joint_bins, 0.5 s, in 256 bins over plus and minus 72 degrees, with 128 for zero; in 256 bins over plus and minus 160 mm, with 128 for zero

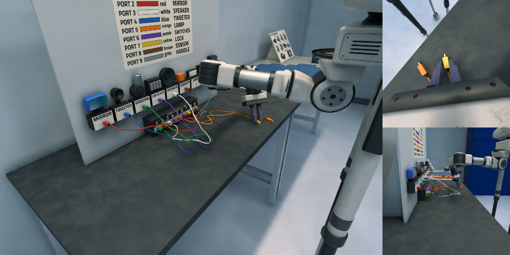R joints -19 95 102 112 -113 -93 125, 523 -206 18, -38 28 -88, 58 81 0, 16. Torso joints 643. Base. Camera 159 731 497, 57 -68 -47, -78 -62 -4

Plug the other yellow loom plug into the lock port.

127 130 124 129 125 125 127 0 128 128 128 128
